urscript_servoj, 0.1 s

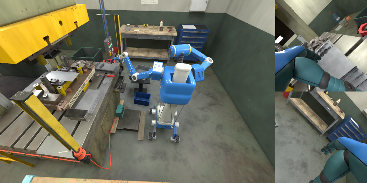R joints 72 59 -41 115 65 -98 62, 562 -143 515, 0 0 -100, 100 0 0, 96, tips 15 -12 123, 21 106 124, 4 106 125. L joints 20 49 53 92 -12 -95 22, 353 795 472, 2 28 -96, -9 -96 -28, 96, tips 61 31 105, 21 -106 124, 4 -106 125. Torso joints 483. Base. Camera -1070 326 1336, 71 7 -70, 11 -99 0
servoj([1.2613, 1.0355, -0.7145, 2.0070, 1.1300, -1.7047, 1.0849]) # right
rq_move(0) # right
set_thumb([0.015, -0.012, 0.123]) # right
set_index([0.021, 0.106, 0.124]) # right
set_middle([0.004, 0.106, 0.125]) # right
servoj([0.3436, 0.8615, 0.9267, 1.6047, -0.2125, -1.6637, 0.3809]) # left
rq_move(0) # left
set_thumb([0.061, 0.031, 0.105]) # left
set_index([0.021, -0.106, 0.124]) # left
set_middle([0.004, -0.106, 0.125]) # left
set_torso([0.483])
set_base([0.000, 0.000, 0.0000])

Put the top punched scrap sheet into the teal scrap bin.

servoj([0.4066, 0.9573, 0.9459, 1.3182, -0.1752, -1.5297, 0.3553]) # left
rq_move(1) # left
set_thumb([0.072, 0.030, 0.100]) # left
set_index([0.021, -0.105, 0.124]) # left
set_middle([0.004, -0.107, 0.125]) # left
set_base([0.000, 0.000, -0.0001])
